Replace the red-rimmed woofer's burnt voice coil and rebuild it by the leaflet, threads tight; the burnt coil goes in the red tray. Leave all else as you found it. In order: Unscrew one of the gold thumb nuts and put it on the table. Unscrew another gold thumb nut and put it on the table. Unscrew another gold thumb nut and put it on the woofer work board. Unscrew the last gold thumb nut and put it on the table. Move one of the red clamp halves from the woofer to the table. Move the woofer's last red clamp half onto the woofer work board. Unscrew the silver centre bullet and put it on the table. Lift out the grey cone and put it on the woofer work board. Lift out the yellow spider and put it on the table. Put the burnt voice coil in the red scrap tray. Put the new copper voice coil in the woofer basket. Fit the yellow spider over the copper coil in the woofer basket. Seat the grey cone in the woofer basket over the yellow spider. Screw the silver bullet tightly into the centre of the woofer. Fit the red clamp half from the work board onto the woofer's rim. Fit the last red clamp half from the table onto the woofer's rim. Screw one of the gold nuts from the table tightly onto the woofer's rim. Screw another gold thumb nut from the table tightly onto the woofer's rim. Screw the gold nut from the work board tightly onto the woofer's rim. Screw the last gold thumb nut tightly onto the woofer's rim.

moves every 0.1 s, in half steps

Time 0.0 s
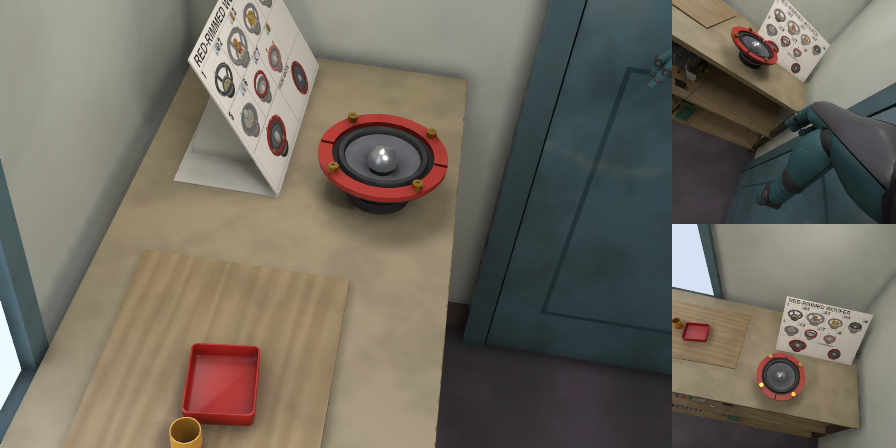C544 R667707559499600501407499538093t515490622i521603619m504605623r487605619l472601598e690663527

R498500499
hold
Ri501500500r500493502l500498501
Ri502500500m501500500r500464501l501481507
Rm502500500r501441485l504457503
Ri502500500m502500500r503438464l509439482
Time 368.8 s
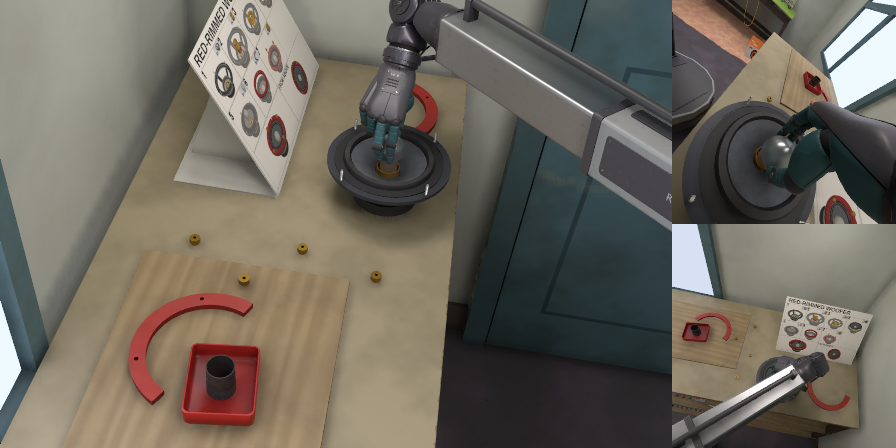C544 R541733542500600500468500405043t515517622i524575623m506574623r492529564l483531557e560680548

R500522500498466499500t500521495i499494499m500486495
R500518500500484500500
R498514499t501523494i499493499
R498512499t502528492i499490499m499482494
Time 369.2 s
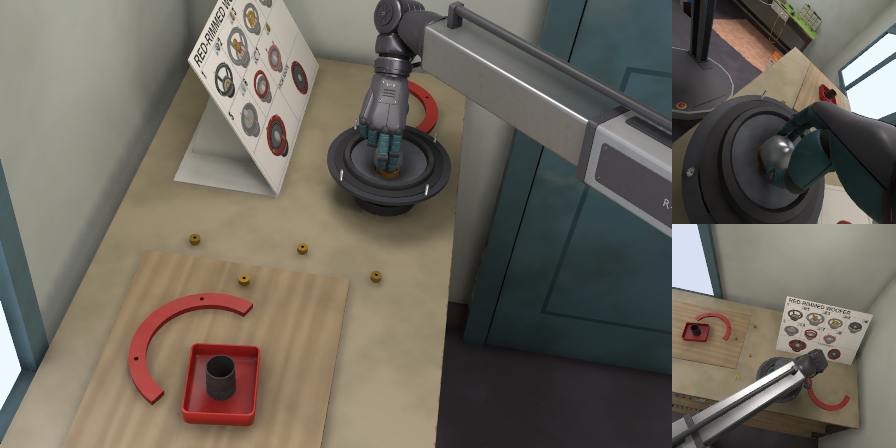C544 R541737542500600500484500401043t515517622i524575623m507574623r492529564l483531557e556684549

R499506502501500498500t502530491i499488499m499481494
R497504501t501530491i499487498m499480493
hold
R497502501500500500500
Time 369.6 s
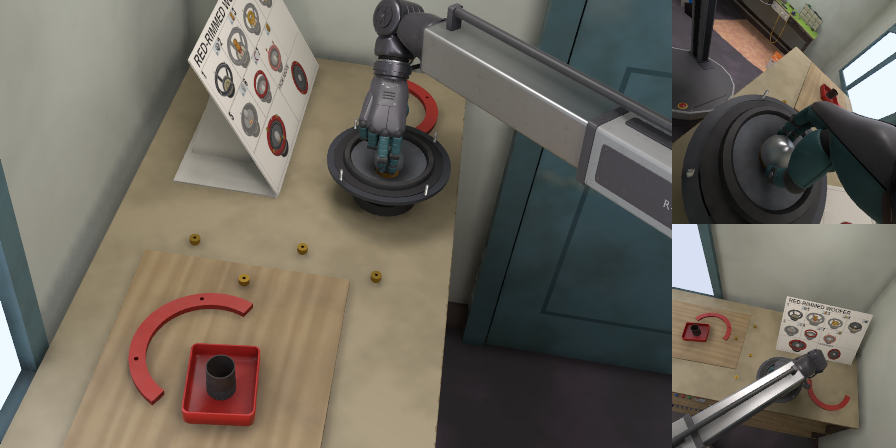C544 R541738542500600500484500401042t516517622i524575623m506574623r492529564l483531557e555685549

R496502503500508500500t500530491
R498502504500546500500
R498502504502588501500
R498502504502608501500
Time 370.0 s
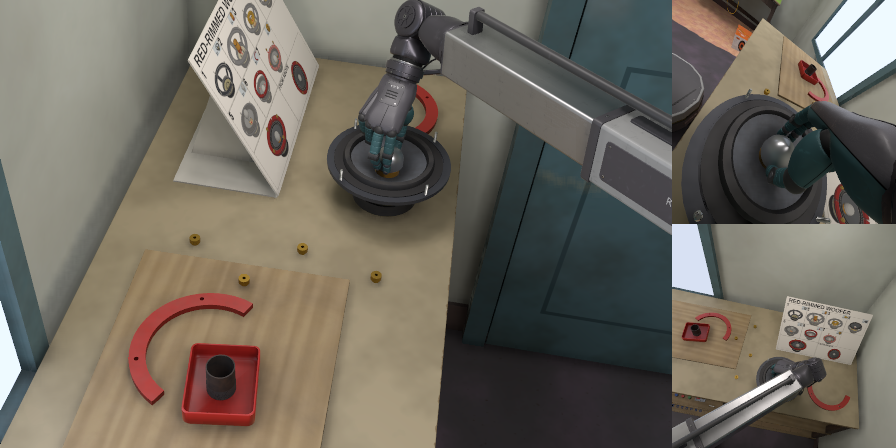C544 R541737542501600500444500417042t516517622i524575623m506574623r492529564l483531557e564684547

R498502504500612500500
R500502504500612500500
R501502503502612501500
R501502503504610502500t500528492i498489499m499481494
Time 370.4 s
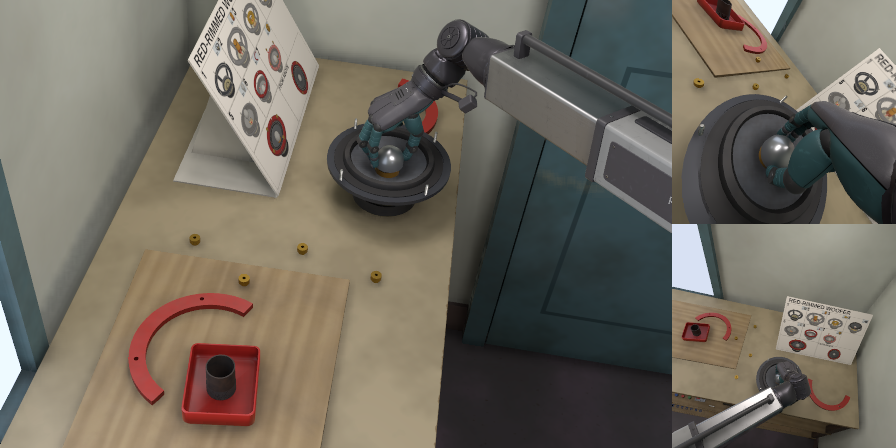C544 R541737542501600499403501477042t515517622i524575623m506574623r492529564l483531557e579684531

R501502503503610499500
R502500501503612499500
R502502501503610499500t501527493m500482494
R504502502503606499500t500525493i499490498m500483494
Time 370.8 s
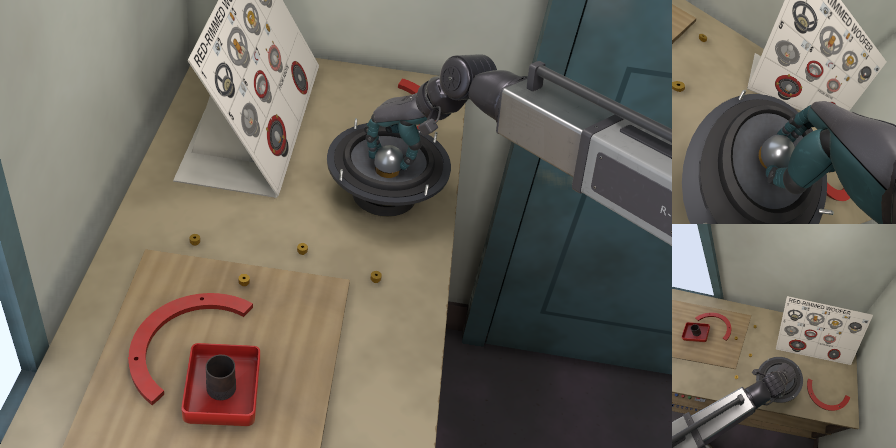C544 R541737542500600498423501564042t515518622i524575623m506574623r492529564l483531557e580683510

R504500502503602499500t500522495i499491499m500484495
R503500499504602497500t499521495i499492499
R503500499504604497500t500525493i499490499m499482494
R502500501504608497500t500526493i498489499
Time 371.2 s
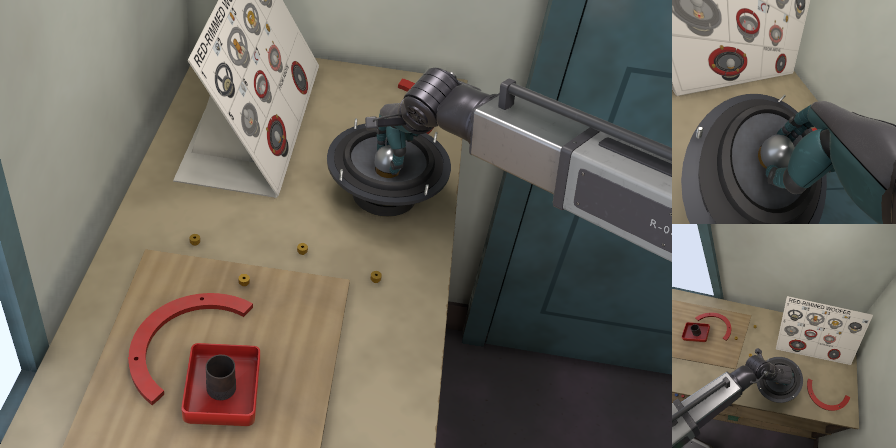C544 R542738542499600499490501600042t516518622i524576623m507575623r492529564l483531557e568683498

R502500501502610496500t500527492i498488498m499481493
R501500498501610498500
R501500498501612498500t500526493i499489499
R501500498501612498500t501528492
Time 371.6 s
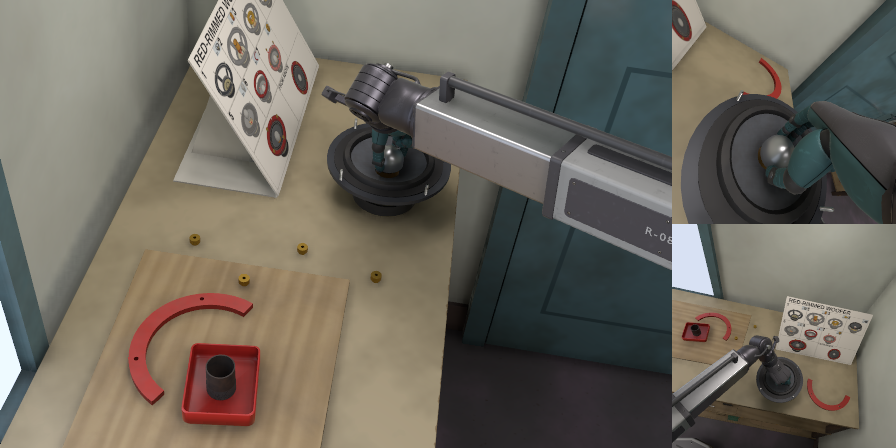C544 R542738542499600500567501574042t515517622i524575623m507574623r492529564l483531557e548684500

R498502499501610498500t501530491i498488498m499480493
R498502499499610497500t501529491i498489498m499481493
R498502499498608499500t501524494i499491499m499484495
R498502499498576499500t500511498i500496500m499493498
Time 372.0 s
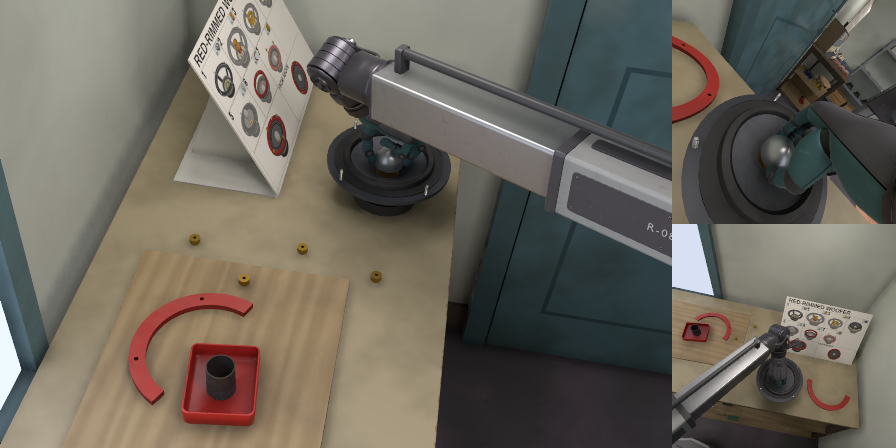C544 R542738542499600501599500510042t515517622i524575623m507574623r492529564l483531557e533685517

R498502499498532499500t501500500i501500500m501500500r500500501
R498502499498506499500t500499500i500501500m500501500r500500501
Rr500500499
Rt500499500i499501500m500501500r500500499
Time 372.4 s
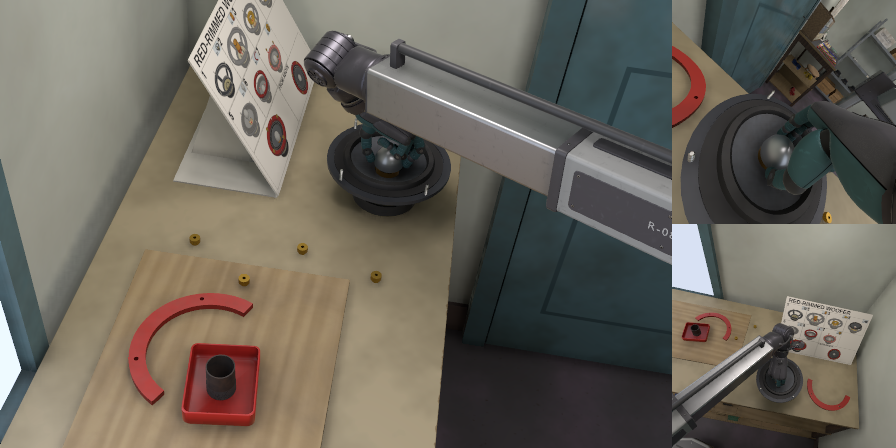C544 R542738541500600500600500496046t515515622i525577623m507576623r492529565l483531557e531685521

Rt500498500i500502500m500501500
Rt500495500i500506500m500505500r500500502l500500502
Ri500507500m500507500r500500503l500501505
Rt500498500i499505500m500505500r499501509l500500505
Rl500501509
